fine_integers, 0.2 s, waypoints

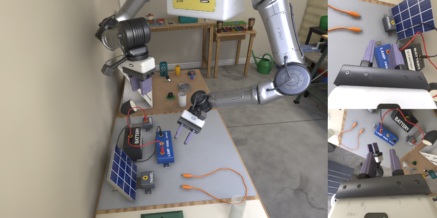R 492 86 364, 0 0 -100, 0 -100 0, 32. L 393 169 117, 85 4 -53, 30 -86 41, 33. Base. Camera 889 556 697, -60 -57 -57, -66 75 -6
49170,8645,36411,-31409,7,57,3227,39270,16930,11748,24725,7009,13865,3271,0,0,0

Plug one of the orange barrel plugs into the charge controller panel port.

49199,8622,36422,-31412,8,51,3227,39956,18525,12151,24217,10992,11859,3271,-4,-21,2
